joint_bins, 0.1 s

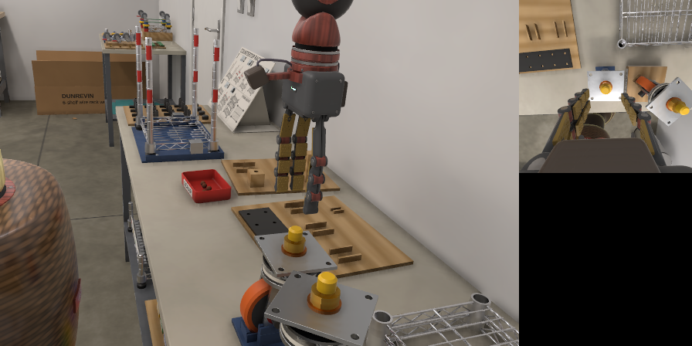R joints 9 5 30 99 0 46 -17, 539 -75 262, 0 0 -100, 14 -99 0, 66. Torso joints 248. Base. Camera 337 -684 542, 20 90 -38, 98 -19 7

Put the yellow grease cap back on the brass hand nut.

130 119 126 134 128 134 127 194 128 128 128 128
